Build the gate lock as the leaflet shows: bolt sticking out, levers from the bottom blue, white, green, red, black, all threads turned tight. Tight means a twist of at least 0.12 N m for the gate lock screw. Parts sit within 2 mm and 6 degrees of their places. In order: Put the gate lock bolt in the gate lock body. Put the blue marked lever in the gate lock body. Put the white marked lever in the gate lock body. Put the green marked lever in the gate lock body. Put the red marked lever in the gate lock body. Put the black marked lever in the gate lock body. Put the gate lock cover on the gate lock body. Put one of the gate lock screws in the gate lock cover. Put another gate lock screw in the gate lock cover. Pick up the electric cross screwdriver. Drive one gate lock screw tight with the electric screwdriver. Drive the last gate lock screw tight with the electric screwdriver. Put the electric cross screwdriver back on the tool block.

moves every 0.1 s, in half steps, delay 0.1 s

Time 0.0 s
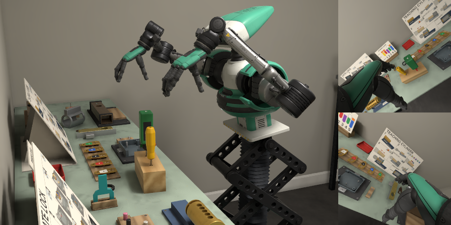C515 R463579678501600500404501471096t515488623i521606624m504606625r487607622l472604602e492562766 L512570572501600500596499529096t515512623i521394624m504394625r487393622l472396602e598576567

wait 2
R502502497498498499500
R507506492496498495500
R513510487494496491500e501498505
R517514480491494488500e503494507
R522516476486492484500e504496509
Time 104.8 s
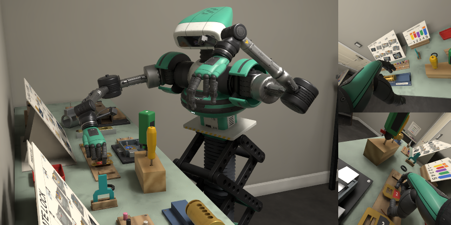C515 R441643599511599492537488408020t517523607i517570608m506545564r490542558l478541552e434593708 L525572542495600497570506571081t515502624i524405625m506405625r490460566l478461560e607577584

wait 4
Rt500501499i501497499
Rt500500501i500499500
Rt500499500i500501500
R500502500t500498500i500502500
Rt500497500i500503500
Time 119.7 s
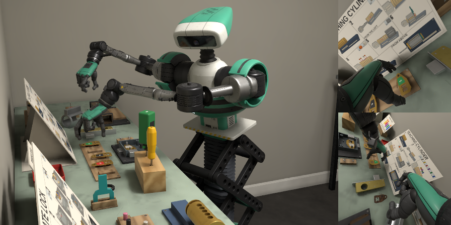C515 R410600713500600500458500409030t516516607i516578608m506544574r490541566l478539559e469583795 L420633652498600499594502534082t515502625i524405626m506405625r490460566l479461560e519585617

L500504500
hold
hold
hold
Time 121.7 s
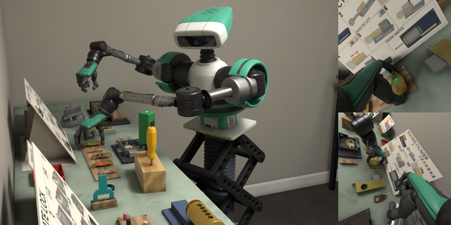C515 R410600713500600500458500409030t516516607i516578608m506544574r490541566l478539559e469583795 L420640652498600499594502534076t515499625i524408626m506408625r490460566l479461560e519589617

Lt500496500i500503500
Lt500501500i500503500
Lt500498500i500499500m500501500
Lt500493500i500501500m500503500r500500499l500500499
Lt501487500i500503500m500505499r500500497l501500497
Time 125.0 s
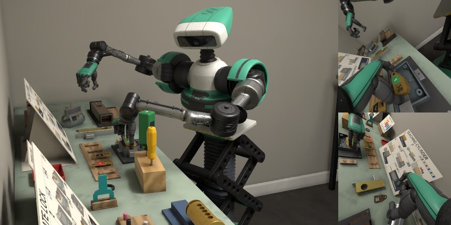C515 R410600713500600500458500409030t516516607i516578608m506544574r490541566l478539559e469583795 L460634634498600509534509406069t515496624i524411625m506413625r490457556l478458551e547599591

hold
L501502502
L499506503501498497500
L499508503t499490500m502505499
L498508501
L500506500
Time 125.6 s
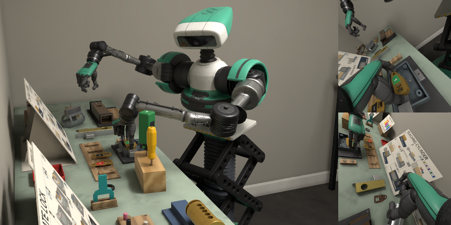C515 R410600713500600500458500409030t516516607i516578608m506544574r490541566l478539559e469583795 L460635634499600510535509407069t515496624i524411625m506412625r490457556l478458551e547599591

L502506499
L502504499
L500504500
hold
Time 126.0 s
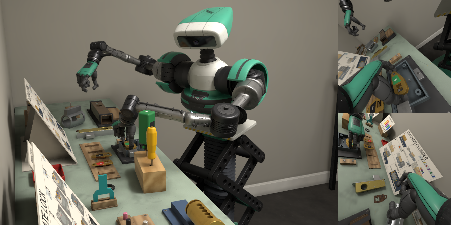C515 R411600713500600500458500409030t516516607i516578608m506544574r490541566l478539559e469583795 L460636634499600510535509407069t514496624i524411625m507412625r490457556l478458551e547600592

hold
Lt501490500i498504500m500505500
hold
Lt502490500
Lm501504500
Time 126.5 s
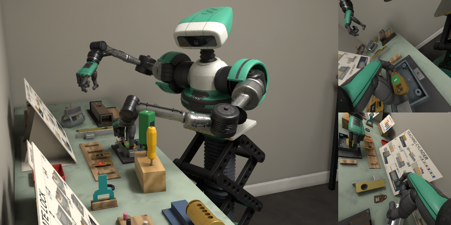C515 R411600713500600500458500409030t516516607i516578608m506544574r490541566l478539559e469583795 L460636634499600510535510407069t514496624i524411625m506413625r490457556l478458551e547600592

Lt501491500
Lt500495500i499502500m500502500
Lt499500500i500501500m500501500
L500500500t499501500i500499500m500499500
Lt500502500i500498500m500498500
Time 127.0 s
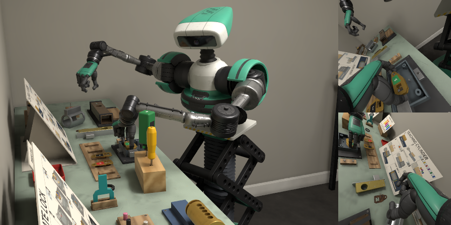C515 R411600713500600500458500409030t516516607i516578608m506544574r490541566l478539559e469583795 L460636634499600510535510407070t515497624i524411625m506413625r490457556l478458551e547600592

L500494500t500502500i500497500m500497500
L500482500t500503500i500496500m500496500
L499468498500496500500t500506500i499493500m501492500r500501504l500501503
L498458497500490500500t500504500
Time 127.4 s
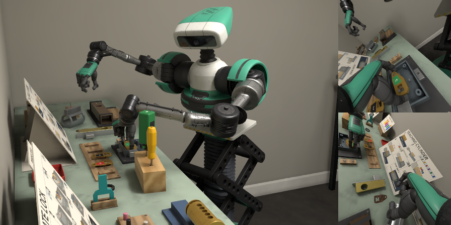C515 R410600713500600500458500409030t516516607i516578608m506544574r490541566l478539559e469583795 L460635634499600510535510407074t514499624i524409625m506410625r490457556l478458551e547599591

L496460493498478501500t501501500i500498500m500496500r500502507l501502506
L492468491498464501500l500501503
L489480485497450499500m500501500r499500503l500500503e530480481
L486488483499440498500r500500502l500500502e532478480
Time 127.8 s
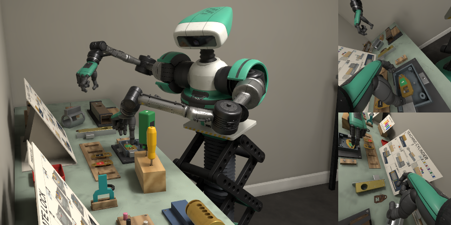C515 R410600713500600500458500409030t516516607i516578608m506544574r490541566l478539559e469583795 L459628633497600509548509413083t515502624i524404625m506404625r490459562l478460556e549596589

L484492479499436498500r500500502e531478482
L483494478500436500500r500501503e526480485
L482494471497436499500r500500502l501500501
L480496468497436499500r500500501
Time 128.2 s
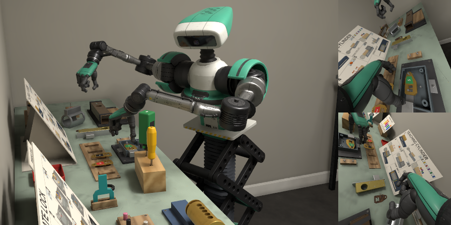C515 R410600713500600500458500409030t516516607i516578608m506544574r490541566l478539559e469582795 L455626628495600506580507440082t515502624i524405625m507405625r490459565l478460558e555592586

L476496461499436498500
L474496453499436498500l500501501
L468496440499436498500
L462498425498434497500
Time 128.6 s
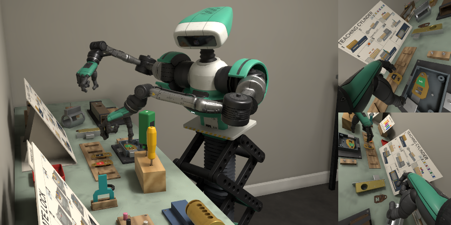C515 R411600713500600500458500409030t516516607i516578608m506544574r490541566l478539559e469582795 L451625621495600502598506480082t515502624i524405625m507405625r490459566l479460559e556588585

L460504417498436497500
L461510419498442497500e468488513
L469522433499454498500e473494513
L479538454499468498500
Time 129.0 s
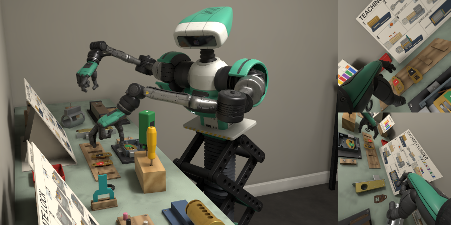C515 R410600713500600500458500409030t516516607i516578608m506544574r490541566l478539559e469582795 L443626605497600499597503523082t515502624i524405625m507405625r490459566l478461559e551586587

L489544476499482498500
L497538490
L498520497500498500500
hold
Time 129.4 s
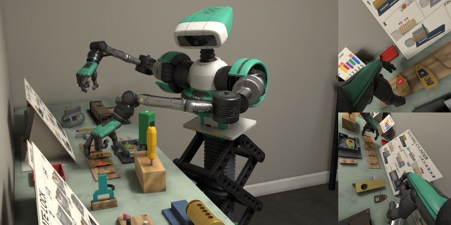C515 R410600713500600500458500409030t516516607i516578608m506544574r490541566l478539559e469582795 L440633598498600499593503538082t515502624i524405625m507405625r490459566l478461559e548588589

hold
hold
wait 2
L500506500
L500512500
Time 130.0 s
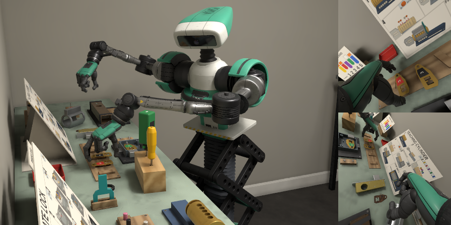C515 R410600713500600500458500409030t516516607i516578608m506544574r490541566l478539559e469582795 L440634598498600499593502538082t515502624i524405625m507405625r490459566l478461559e548588589

L500522500
L499526498
L499524498
L500516500
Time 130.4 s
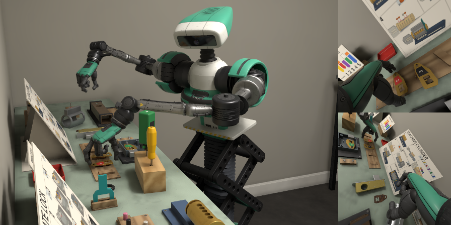C515 R410600713500600500458500409030t516516607i516578608m506544574r490541566l478539559e469582795 L440638598498600499593502538082t515502624i524405625m507405625r490459566l478461559e548590589

hold
hold
hold
Lt500493500i500505500m500506500
hold
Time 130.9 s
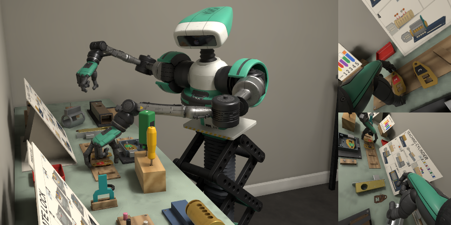C515 R410600713500600500458500409030t516516607i516578608m506544574r490541566l478539559e469582795 L440640598498600499593502538082t515502624i524405625m507405625r490459566l478461559e548591589

Lt500493500i500505500
L500500500t500497500i500501500m500501500
Lt500493500i500502500m500503500r500500499l500500499
Lt500489501i499504501m500505500r500500497l501500497
L500494500t500488501i499505501m500506500
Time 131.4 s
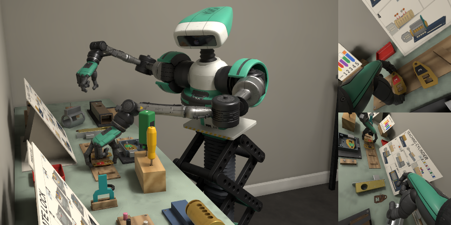C515 R410600713500600500458500409030t516516607i516578608m506544574r490541566l478539559e469582795 L440640598498600499593502538071t515496624i524409625m506409625r490459566l478461559e548591589

L500482500t500487500i499507500m500508500r500500497l501499497
L501464502r500500497l501499497
L504446507500504500500e502472495
L511442524500514500500r500500497l500500498
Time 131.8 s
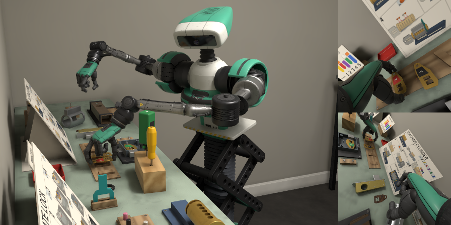C515 R410600713500600500458500409030t516516607i516578608m506544574r490541566l478539559e469582795 L440636598498600499593503538069t515495624i524411625m506410625r490459562l479460555e548590589

L521452546499530503500r500500497l500500498
L531472567499544503500
L540486583501556502500r500499497l500499498
L542494587501564502500
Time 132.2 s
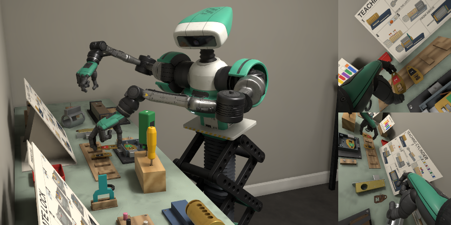C515 R410600713500600500458500409030t516516607i516578608m506544574r490541566l478539559e469583795 L444628608496600499599504516069t515495624i524411625m506410625r490460559l479460553e551586587

L539496581501566502500e521506493
L535500565501566502500
L529498552501566502500r499499499l500499499
L525502541503566501500
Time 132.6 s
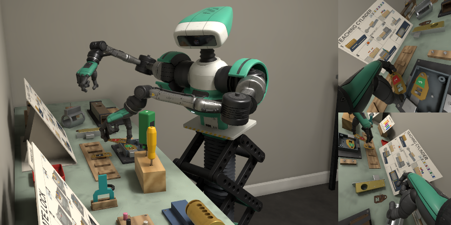C515 R410600713500600500458500409030t516516607i516578608m506544574r490541566l478539559e469582795 L452627624495600501596505471069t515495624i524411625m506410625r490459557l479459551e555588585

L522502531503566501500
L519502526503566501500
L519502521502566499500
L518504520502564499500
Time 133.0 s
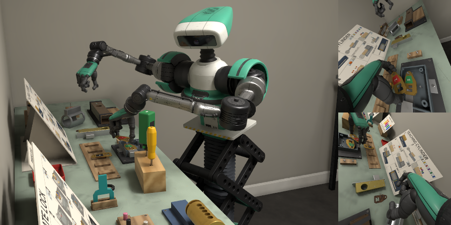C515 R410600713500600500458500409030t516516607i516578608m506544574r490541566l478539559e469582795 L456627630495600504573506432069t515495624i524411625m506410625r490458556l478458551e554592586

L516508516503560501500
L511512512503550501500e472508516
L509520509500540500500e477506513
L506524506500526500500e484506509
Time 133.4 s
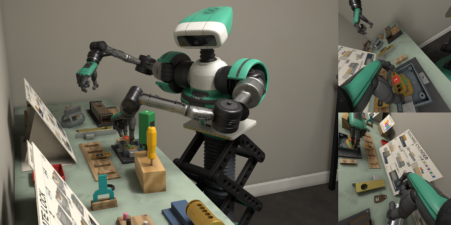C515 R410600713500600500458500409030t516516607i516578608m506544574r490541566l478539559e469582795 L459629633497600507542508410069t515495624i524411625m506410625r490458556l478458551e549595590

L504524503500514500500
L501516502
L500508500
L500502500
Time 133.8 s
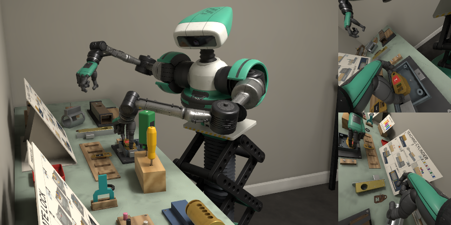C515 R410600713500600500458500409030t516516607i516578608m506544574r490541566l478539559e469583795 L460633634498600507533508406069t515495624i524411625m506410625r490458556l478458551e547597591

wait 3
L503500501
L503502501499498498500
L503504501
L500506500
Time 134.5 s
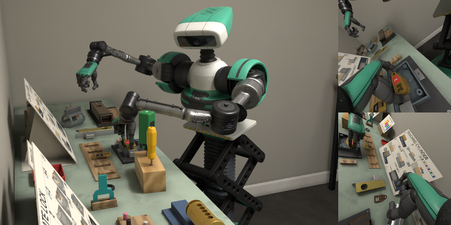C515 R410600713500600500458500409030t516516607i516578608m506544574r490541566l478539559e469582795 L460634634498600507534507406069t515495624i524411625m506410625r490458556l478458551e547597591

L500506500
L500506500
L500506500
L500506500
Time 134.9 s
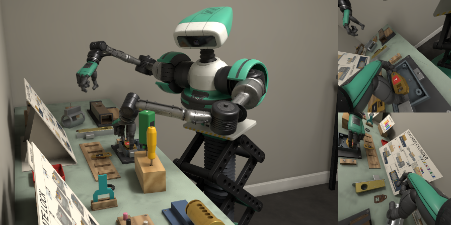C515 R410600713500600500458500409030t516516607i516578608m506544574r490541566l478539559e469582795 L460635634499600507534507406069t515495624i524411625m506410625r490458556l478458551e547597591

hold
Lt501488500i498505500m502506499r500499499
hold
Lm502505500
